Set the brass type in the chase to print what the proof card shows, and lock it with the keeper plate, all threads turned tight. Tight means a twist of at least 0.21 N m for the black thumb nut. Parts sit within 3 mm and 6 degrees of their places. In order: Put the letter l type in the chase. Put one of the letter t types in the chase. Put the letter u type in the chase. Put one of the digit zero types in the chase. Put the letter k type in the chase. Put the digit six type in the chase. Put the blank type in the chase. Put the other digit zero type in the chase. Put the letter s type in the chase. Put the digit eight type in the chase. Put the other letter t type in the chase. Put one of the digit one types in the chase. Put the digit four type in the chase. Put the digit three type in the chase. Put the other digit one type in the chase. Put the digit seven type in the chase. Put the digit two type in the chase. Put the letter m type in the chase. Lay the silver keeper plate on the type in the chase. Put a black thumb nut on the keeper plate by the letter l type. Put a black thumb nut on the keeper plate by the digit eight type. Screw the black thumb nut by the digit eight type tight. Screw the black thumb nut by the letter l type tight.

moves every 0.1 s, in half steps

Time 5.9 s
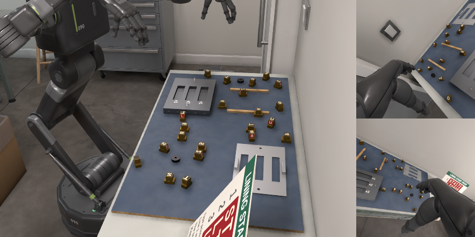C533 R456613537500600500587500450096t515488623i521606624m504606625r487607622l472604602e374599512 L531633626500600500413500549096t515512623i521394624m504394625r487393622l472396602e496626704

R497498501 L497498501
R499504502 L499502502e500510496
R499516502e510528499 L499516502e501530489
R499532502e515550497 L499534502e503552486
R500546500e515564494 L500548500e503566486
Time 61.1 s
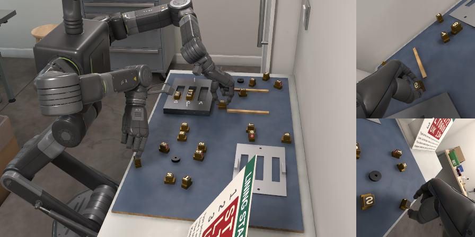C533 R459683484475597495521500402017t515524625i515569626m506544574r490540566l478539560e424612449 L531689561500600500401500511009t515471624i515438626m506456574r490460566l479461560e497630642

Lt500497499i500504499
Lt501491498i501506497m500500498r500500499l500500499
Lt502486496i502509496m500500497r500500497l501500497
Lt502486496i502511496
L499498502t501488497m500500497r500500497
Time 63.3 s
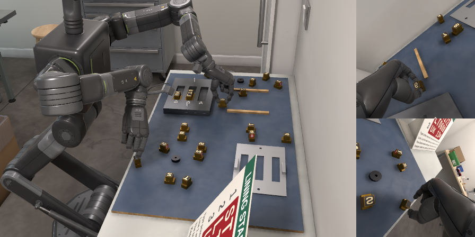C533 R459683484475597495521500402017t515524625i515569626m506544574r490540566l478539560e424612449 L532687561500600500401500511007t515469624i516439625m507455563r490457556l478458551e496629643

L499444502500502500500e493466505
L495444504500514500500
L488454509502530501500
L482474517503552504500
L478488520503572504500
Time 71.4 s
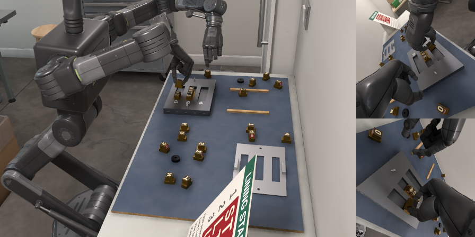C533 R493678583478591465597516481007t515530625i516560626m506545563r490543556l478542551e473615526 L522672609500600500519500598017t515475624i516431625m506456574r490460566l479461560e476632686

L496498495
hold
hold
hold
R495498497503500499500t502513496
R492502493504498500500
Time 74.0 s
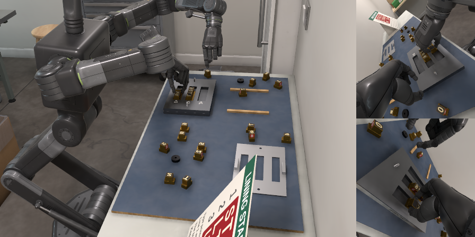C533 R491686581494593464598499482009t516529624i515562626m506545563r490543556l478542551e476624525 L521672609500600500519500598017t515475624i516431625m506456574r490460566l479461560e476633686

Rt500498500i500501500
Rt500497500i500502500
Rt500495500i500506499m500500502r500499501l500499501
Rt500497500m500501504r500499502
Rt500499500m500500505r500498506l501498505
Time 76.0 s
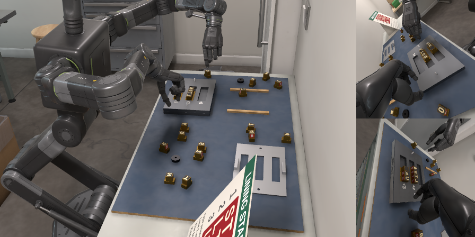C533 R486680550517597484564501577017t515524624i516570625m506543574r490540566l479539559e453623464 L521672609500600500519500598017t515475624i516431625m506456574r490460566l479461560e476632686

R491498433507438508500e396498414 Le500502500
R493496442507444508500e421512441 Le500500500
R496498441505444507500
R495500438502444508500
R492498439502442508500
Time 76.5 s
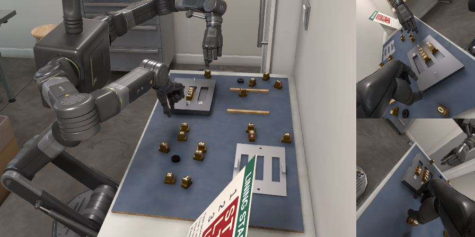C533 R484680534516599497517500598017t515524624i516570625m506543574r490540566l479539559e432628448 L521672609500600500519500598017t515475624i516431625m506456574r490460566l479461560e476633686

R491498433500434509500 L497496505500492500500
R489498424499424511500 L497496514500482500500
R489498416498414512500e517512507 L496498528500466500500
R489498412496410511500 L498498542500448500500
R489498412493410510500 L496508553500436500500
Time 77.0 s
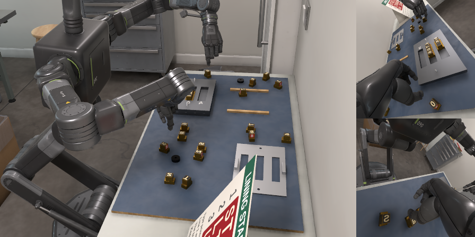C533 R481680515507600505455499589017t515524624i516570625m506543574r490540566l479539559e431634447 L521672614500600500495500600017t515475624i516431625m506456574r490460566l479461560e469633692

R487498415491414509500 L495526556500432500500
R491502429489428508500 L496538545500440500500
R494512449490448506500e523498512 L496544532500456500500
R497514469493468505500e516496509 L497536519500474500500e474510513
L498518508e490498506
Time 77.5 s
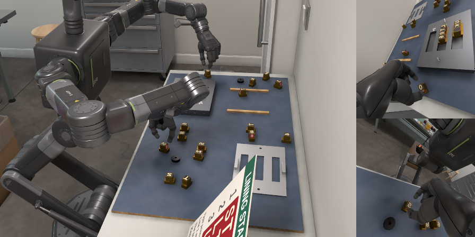C533 R479682499500600501414499550017t515524624i516570625m506543574r490540566l479539559e437635450 L521682625500600500450500586017t515475624i516431625m506456574r490460566l479461560e456637702

R497498496497496501500
hold
hold
L503512499501504498500
L504524500501506498500
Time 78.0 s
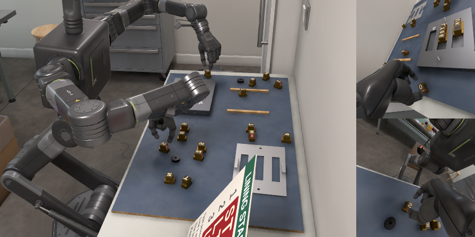C533 R479682499499600500413499550017t515524624i516570625m506543574r490540566l479539559e438634451 L521684625500600500451500587017t515475624i516431625m506456574r490460566l479461560e456636702

L503530499
L500526500500502500500
L498520499
L497510501t500497500i499502500
Lt500495500i499505500
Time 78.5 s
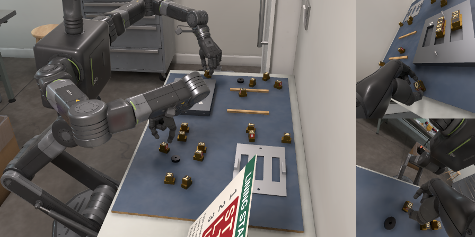C533 R479682499499600500413499550017t515524624i516570625m506543574r490540566l479539559e438634451 L522689625500600501453500588015t515474624i515432625m506456574r490460566l479461560e457638701

Lt500495500
Lt500495500i500505500
L498498499t500496500i501506500
Lt500496500i501506500
Lt500501500i500504500
Lt500495498i500504498r500500499
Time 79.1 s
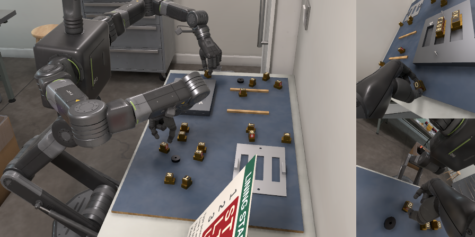C533 R479682499499600500413499550017t515524624i516570625m506543574r490540566l479539559e438634451 L522689625500600500453500588008t515470625i515438626m506456574r490460566l479461560e457638701

Lt501490497i501508497m500500497r500500497l500500498
Lt502486496i502511496
Lr500500497l501500497
Lt501488497m500500497r500500497l501499497
Lm500500497r500500497
Lm500500497r500500497l500500498
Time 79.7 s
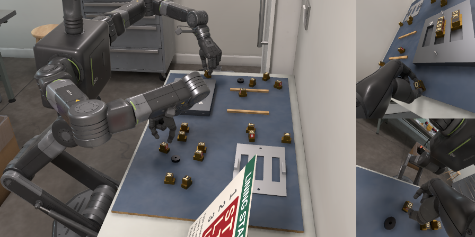C533 R479682499499600500413499550017t515524624i516570625m506543574r490540566l479539559e438634451 L522689625500600500453500588006t515469624i516439625m506456570r490460561l479460556e457638701

Lm500500497r500500497l500500498
hold
Lm500500497r500499497l500499498
L498496499
L498486499m500500497l500499498
L498470499m500500497r499499499
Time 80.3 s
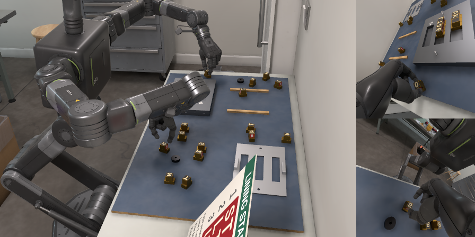C533 R479682499499600500413499550017t515524624i516570625m506543574r490540566l479539559e438634451 L522689625500600500453500588006t515469624i516439625m506456565r491459557l479460552e457638701

L496454498
L496444495500498500500
L491446484501490503500m500499499r500499499l500499499
L485454469502478505500
L475472445501462510500
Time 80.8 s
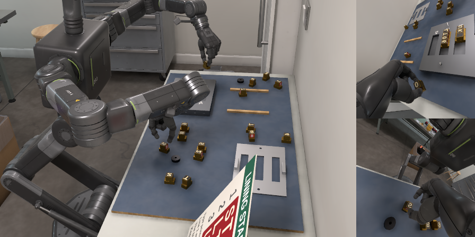C533 R479682499499600500413499550017t515524624i516570625m506543574r490540566l479539559e438634451 L520677622498600501446498584007t515469624i516439625m506455563r490458556l478458551e458635700

L466488425502448513500e539470474
R498500499 L457498411500438516500e551466460
L455498407499432515500e561462447
L456500410496432516500e565460435
L461498417495438513500
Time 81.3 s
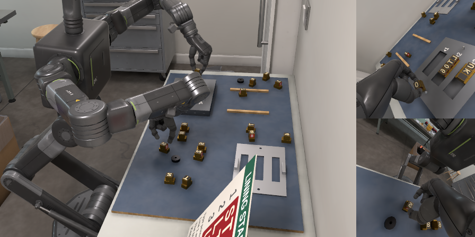C533 R479682499499600500413499550017t515524624i516570625m506543574r490540566l479539559e438634451 L510676600486599496411489544007t515469624i516439625m506455562r490458556l478458551e472626689

L468506437494452511500
L479512459494468506500
L488508480496484503500
L496502495499494502500
hold
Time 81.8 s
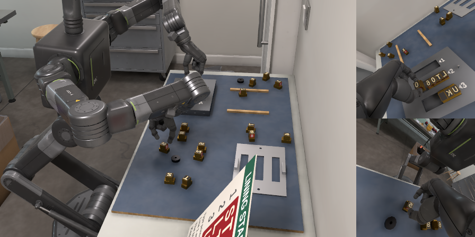C533 R479682499499600500413499550017t515524624i516570625m506543574r490540566l479539559e438634451 L505678589483598489403485520007t515469624i516439625m506455562r490458556l478458551e480623679

hold
hold
hold
R497508505499500497500 L500512500498500499500
R495520509 L500526500496500498500
R496528507 L499528502496500498500
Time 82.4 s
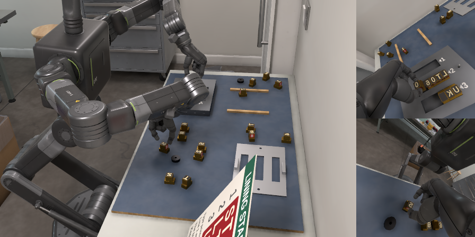C533 R479685499500600500413500550017t515524624i516570625m506543574r490540566l479539559e438635451 L505681589483598488403485520007t515469624i516439625m506455562r490458556l478458551e480625679

R496526503 L497520501
R497518501 L500508500499500497500
R498510499t500503500i500498500 L501502498498500495500
Rt500505500i500496500 L497502501496500482500
R499500502 L492506502495500472500
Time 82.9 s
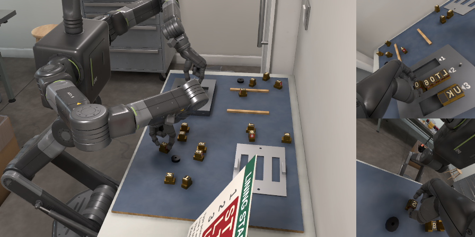C533 R478689500500600500413500550014t515527624i516568625m506543574r490540566l479539559e438637450 L505684589489598486402492520007t515469624i516439625m506455562r490458556l478458551e480627680

Rt500504500i500496500 L491506500495500477500
Rt500499500i500496500 L495506497498500487500
Ri500496500 L496504495
Ri500495500 L497502494
R498498499i500495500
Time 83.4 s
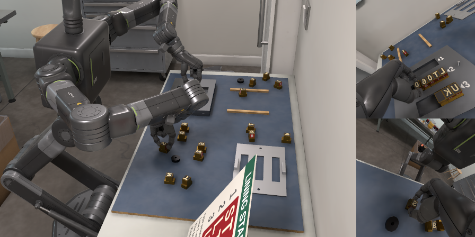C533 R479689500500600500413500550011t515527624i516563625m506543574r490540566l479539559e438637451 L504686588499599484402503521007t515469624i516439625m506455562r490458556l478458551e480629680

Ri500497500
Rt500505499i500496498m500500499 L497496501
Rt500509498i501493497m500500497r500500498l500500498
R497496501t501512497i502490496r500500497 Lt502488497r500499500
R497486501m500500497l501500497
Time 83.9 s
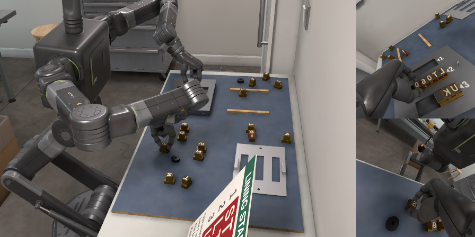C533 R479689500500600500413500550008t515529624i516560625m506543572r490540564l479539558e438637450 L504686588499599484402503521007t515469624i516439625m506455562r490458556l478458551e480629680

R497470501m500500497r500500497
R499456502m500500497r500500497l501501497
R498446504500504500500m500500497
R504452514501514498500m500500497r500500497l500500498
R510468524499528497500m500500497l500500498e499480502
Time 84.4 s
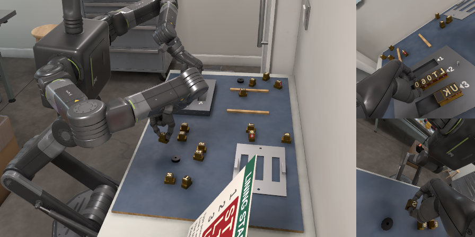C533 R479679501501600500416501554007t515529624i516560625m507544568r490540560l479540554e438634450 L504686588500599484402503521007t515469625i516439625m506455562r490457556l478458551e480629680

R519484544500550496500m500500497r500501497l500500498e496484500
R527494563500570496500e493494496
R533498573501584494500m500501497l500501498e491496495 Le501496498
R536498576499590493500i501491497r499501498e488492493 Lt501491498i501508498
R536494576498590492500e494484499 Lt500497499i500503499
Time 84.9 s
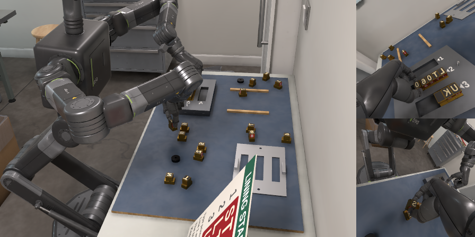C533 R487678516504600497464504593008t515529624i516560625m507544563r490541557l479541552e436631450 L504686588499599484402503521007t515469625i516439625m506455562r490457556l478458551e480628680

R535496578498590492500e503476506 Lt500501500i500499500
R535498578497590494500r500502499l500501500e511466513 Li500499500
R535498578497588494500e523444529 L499494502t500502500i500498500
R535496574497582494500e532428542 L497480501t500502500i500498500
R533496570496578495500e542428557 L497464501t500505500i500496500m500500502r500501501l500501501
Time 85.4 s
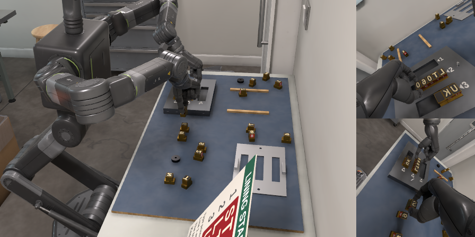C533 R497678536503599489541509591008t515529624i516560625m507545563r490543556l478542551e442619456 L504684588500599484402503521011t515471625i515436626m506455562r490457556l478458551e480628680

R532496567496576495500e549430572 L503454506501506498500i500496500m500501504r500501504l500501503
R532498567495576497500e556434590 L512454516503518499500i500496500m500500504l500501503
R533498568495578497500e560444603 L520456527504530500500m500501504r500503504l501502506
R533498566496576500500e557454613 L531464540508546498500m500503505r500501505l500500503e453496545
R533496566496574500500 L541472550511560497500m500502505r500501505l500500503e454502543
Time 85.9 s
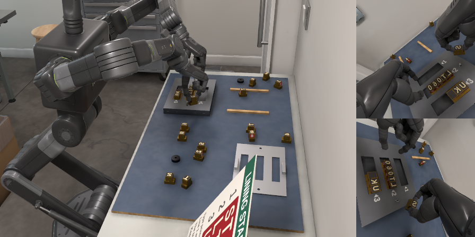C533 R505677553494599485590512542008t515529624i516560625m507545563r490543556l478542551e456603480 L509674593497599488409502541017t515476625i515431626m506456568r490460561l478460556e472624687

R531496560496572500500 L546482554512566495500m500501504l500500502
R529498556495568502500 L543492555511568492500r500500502l500500502
R525498550496562503500 L540496549509564491500m500500502r500500502
R519498540497548501500 L532498538508552493500m500499502l501500501
R512496525498532499500 L521498525506534494500l501501501
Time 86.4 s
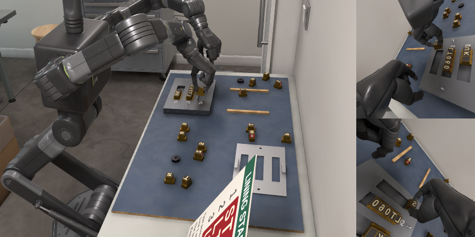C533 R513677568484598488598515485008t515529624i516560625m507545563r490543556l478542551e466600507 L520672607499600498445501583016t515476625i516431626m506458573r490460566l478460558e466628694

R504496509500516500500 L506498510502516496500
L497496501501506498500m500499501
L496496498
hold
R498504499
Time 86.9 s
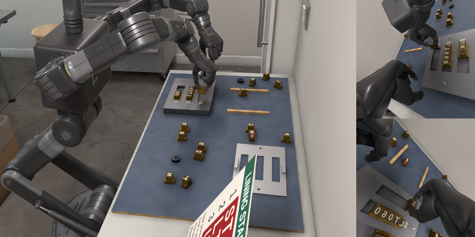C533 R514677569483598489597515478008t515529624i516560625m507545563r490543556l478542551e466601510 L521671609500600499451501587017t515476625i516431626m506456574r490460566l479461559e466629694

R499520497497498501500e505508507
R498532495e507510508
R497528496
R499516497
R499506497501498498500
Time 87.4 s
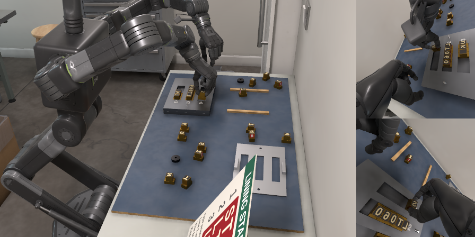C533 R514684569482598488597515479008t515529624i516560625m507545563r490543556l478542551e468603512 L522672609500600499451501587017t515476625i516431626m506456574r490460566l479461559e466629694

R499500497499500490500t502511497
R495502497496500478500
R490504497495500472500e497494505
R490506497497500480500e504508497
R494506494500500491500e506512494
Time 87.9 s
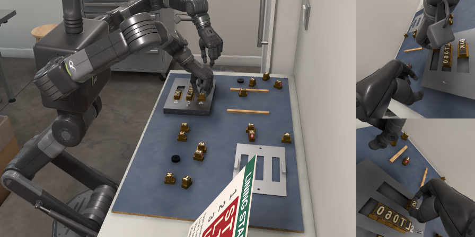C533 R513685568498599485598499479008t516529624i516559625m507545563r490543556l478542551e468603512 L521672609500600499451501587017t515476625i516431626m506456574r490460566l479461559e466629694

R495502493
R495500493
hold
hold
hold
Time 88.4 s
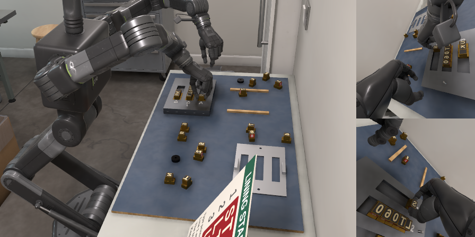C533 R513686567499599485598498480008t516529624i516560625m507545563r490543556l478542551e468603511 L522672609500600499451501587017t515476625i516431626m506456574r490460566l479461559e466629694

Rt501506499i501495499
Rt500501500i500499500
Rt500499500i500501500
Rt500498500i500501500
Rt500498500i500502500
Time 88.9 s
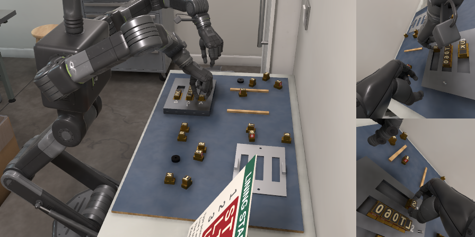C533 R513686567499599485598498480010t516528624i516561625m507545563r490543556l478542551e468603511 L522672609500600499451500587017t515476625i516431626m506456574r490460566l479461559e466629694

R498496499t500498500i500502500
hold
Ri500504500m500498503r500499502l500500502
Ri499504500m500498507r500498506l500499503
Rt499500500m500498507r500498504l501498506
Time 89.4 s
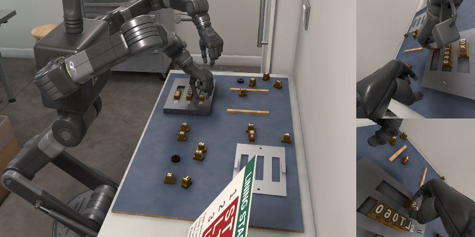C533 R513686567499599485598498480013t516526624i516566625m507543566r490542558l478541553e468603511 L522672609500600499451501587017t515476625i516431626m506456574r490460566l479461559e466629694

Ri499502500m500500506r500499507l500499504
Rm500500502r500499505
R496488498m500500502r500499505l500500502
R496468498m500500502r500500502
R496460491500498500500t500498500i500501500r500500501
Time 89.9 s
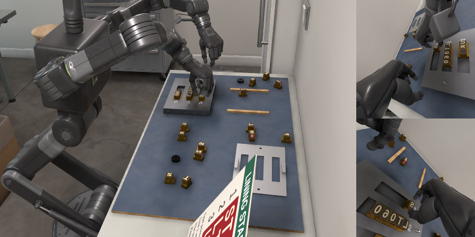C533 R513682567499599485598498480014t515526624i515568625m507542572r490540566l478540558e467602510 L522672609500600499451500587017t515476625i516431626m506456574r490460566l479461559e466629694

R494472474498494499500l501500501
R491490450498486499500i500501500m499501501 L500498491501500498500t500498500i499501500
R487498420497476501500e472490414 L505498473502502496500
R484500396497470501500m500501501l500499501e456492388 L511498447506506494500t500499500
R480498382497466501500m500501501e443502374 L518498416507512490500i500501500e554476443
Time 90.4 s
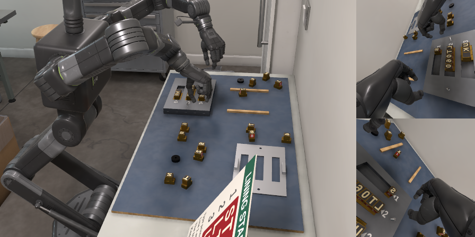C533 R510680548502599483600498499017t515524624i515569625m506543573r490540566l479539559e460599492 L524672602503600502454500589015t515474625i515431626m506456574r490460566l479461559e470628690

R479498379497464501500e429510371 L526498393508516486500e566472424
R479498379497462501500e416518375 L530498382507516483500e568474409
R478500381496464500500e408534380 L532500378508516481500e565480401
R478498381496464500500e399558379 L533498377506516481500e558484393
R479498379496462500500e391580386 L531498376504518480500e551488389
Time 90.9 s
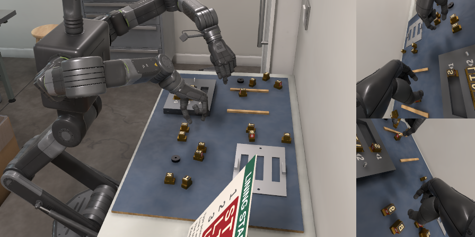C533 R505680517508598482595498532017t515524624i515569625m506543574r490540566l479539559e437607459 L533672570519598507468499595015t515474625i515432626m506456574r490460566l479461559e487621666

R478498377496462500500e387582407 L531498376506518481500e541494386
R478498377496464500500e387580427 L532500378504518480500e533500384
R479498379496464498500e396572448 L531498380503516481500e527502383
R480498382496462498500 L532500383503516481500e517512384
R480498382494462499500 L534500379502518480500e510516378
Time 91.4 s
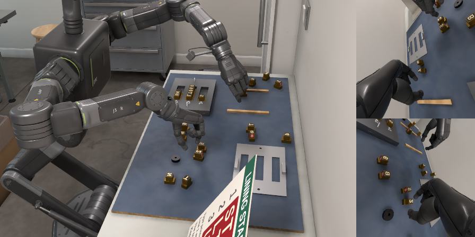C533 R500680484515597483579499562017t515524624i515569625m506544574r490540566l479539559e408626441 L542672537536593507483499599015t515474625i515432626m506456574r490460566l479461559e496621634

R480498382494462499500 L534508382500518479500
R481498388496464498500 L532524387500516479500
R484500405496468498500 L527540403501514482500
R486508429496476498500 L520548429500512487500e488564421
R492512457496484498500 L513542459499508490500e493558451
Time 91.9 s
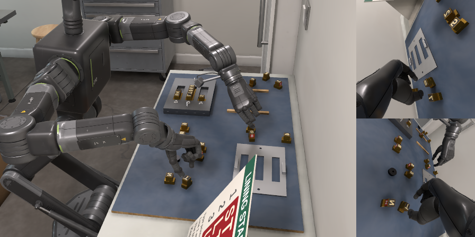C533 R496682459521597486559499581017t515524624i515569625m506544574r490540566l479539559e397635439 L549681511548587503496499600015t515474625i515432626m506456574r490460566l479461559e494632606

R495508484 L507524488e497534480
hold
R498496504 L500498504
hold
hold
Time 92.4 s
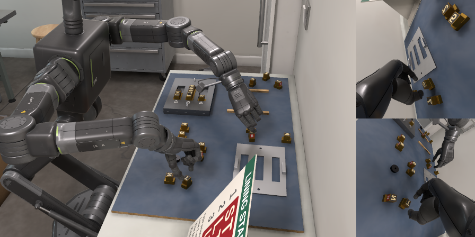C533 R496682457522596485558500582017t515524624i515569625m506544574r490540566l479539559e397635439 L550683510550587502497500600015t515474625i515432626m506456574r490460566l479461559e494636604

hold
R500498504 L500498504
hold
hold
R498496504
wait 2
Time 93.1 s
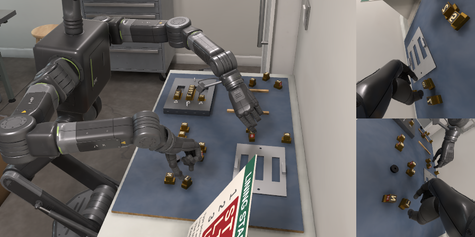C533 R496682458522596485558500582017t515524624i515569625m506544574r490540566l479539559e397635439 L550683510550587502497500600015t515474625i515432626m506456574r490460566l479461559e494637604

L496504503500506500500
L494514503500512500500
L495522504500510500500
L496526503
L496522503
